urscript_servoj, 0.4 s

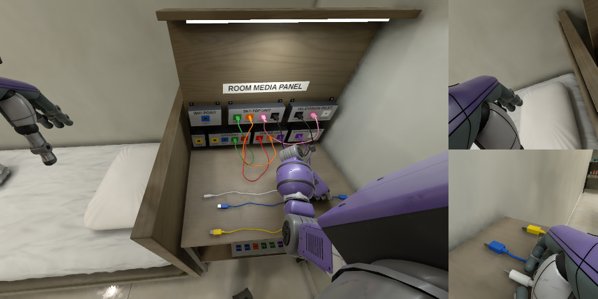R joints 32 9 38 77 -49 -112 150, 228 -543 798, -14 -54 -83, -98 17 5, 13, tips 17 27 107, 18 67 107, 6 43 75, -10 40 66. L joints 98 45 -50 122 63 -107 61, 468 152 1187, 0 0 -100, -100 0 0, 96, tips 15 12 123, 21 -106 124, 4 -106 125, -13 -107 122. Torso joints 483. Base. Head -27 46. Camera 131 -36 1376, 62 -31 -72, -45 -89 0
servoj([0.5513, 0.1634, 0.6597, 1.3522, -0.8587, -1.9506, 2.6256]) # right
rq_move(221) # right
set_thumb([0.017, 0.027, 0.107]) # right
set_index([0.018, 0.067, 0.107]) # right
set_middle([0.006, 0.043, 0.075]) # right
set_ring([-0.010, 0.040, 0.066]) # right
servoj([1.7110, 0.7855, -0.8668, 2.1226, 1.1001, -1.8759, 1.0573]) # left
rq_move(0) # left
set_thumb([0.015, 0.012, 0.123]) # left
set_index([0.021, -0.106, 0.124]) # left
set_middle([0.004, -0.106, 0.125]) # left
set_ring([-0.013, -0.107, 0.122]) # left
set_torso([0.483])
set_base([0.000, 0.000, 0.0000])
set_head([-0.4671, 0.7988])

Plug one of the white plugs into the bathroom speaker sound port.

servoj([0.5559, 0.1579, 0.6655, 1.3430, -0.8656, -1.9388, 2.6276]) # right
rq_move(233) # right
set_thumb([0.018, 0.032, 0.106]) # right
set_index([0.018, 0.063, 0.107]) # right
servoj([1.7105, 0.7844, -0.8678, 2.1213, 1.0991, -1.8752, 1.0569]) # left
set_base([0.000, 0.000, 0.0001])
